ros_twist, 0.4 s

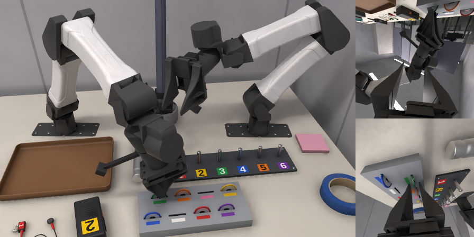R 352 12 44, -8 39 -92, -99 -14 3, 20. L 220 45 187, 84 -53 -12, 54 84 9, 51. Camera 878 66 627, -81 -2 -58, -2 100 -1

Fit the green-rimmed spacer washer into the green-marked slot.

right_twist: {linear: {x: 0.003, y: -0.036, z: 0.120}, angular: {x: -0.02, y: 0.02, z: 0.02}}
right_gripper: {position: 0.020}
left_twist: {linear: {x: 0.000, y: 0.000, z: 0.000}, angular: {x: 0.00, y: 0.00, z: 0.00}}
left_gripper: {position: 0.051}
